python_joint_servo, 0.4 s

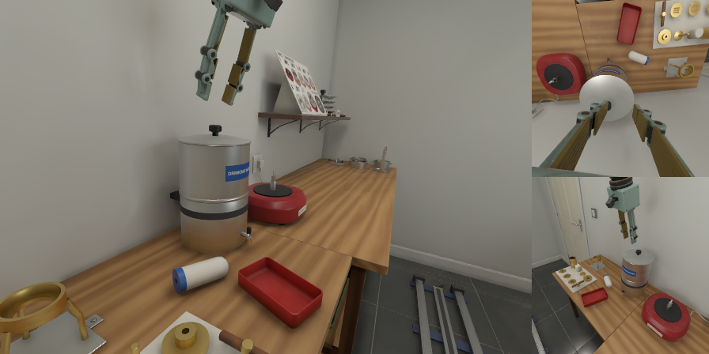R joints 2 22 111 2 27 10, 805 -18 414, 35 0 -94, 22 97 8, 62. Torso joints 164. Camera 414 471 372, 44 -86 -25, -88 -47 6
arm.servo_j([0.029, 0.379, 1.940, 0.029, 0.467, 0.181])
arm.gripper.move(0.062)
torso.move(0.164)

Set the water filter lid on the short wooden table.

arm.servo_j([0.072, 0.426, 1.887, -0.001, 0.477, 0.003])
